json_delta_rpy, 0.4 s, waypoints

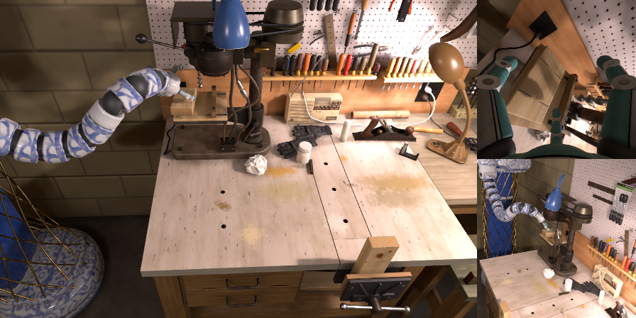R 831 189 319, 23 79 -57, 90 5 43, 134, tips 0 -74 147, 66 38 147, -65 37 147. Camera 996 -1014 1027, 5 73 -68, 100 -5 2

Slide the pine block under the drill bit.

{"arm": {"position": {"x": -20.8, "y": 2.8, "z": 4.8}, "rotation": {"roll": 5.1, "pitch": -3.4, "yaw": -18.4}, "thumb": {"thumb_x": 0.0, "thumb_y": 0.2, "thumb_z": 0.5}, "index": {"index_x": -0.1, "index_y": -0.4, "index_z": 0.2}, "middle": {"middle_x": 0.1, "middle_y": -0.2, "middle_z": 0.0}}}
